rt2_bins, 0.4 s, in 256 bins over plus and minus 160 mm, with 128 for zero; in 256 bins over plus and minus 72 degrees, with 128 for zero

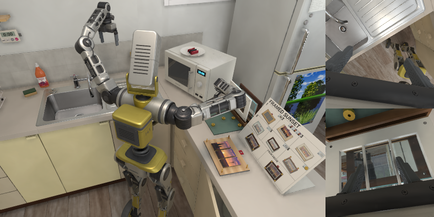R 610 -378 146, 49 -53 -70, 74 68 0, 67. L 340 442 500, 0 0 -100, 0 -100 0, 110. Base. Camera -713 -527 1007, 70 39 -60, 48 -88 -1

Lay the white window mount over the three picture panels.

0 128 128 133 128 128 128 122 128 128 128 128 128 128 0 128 128 128
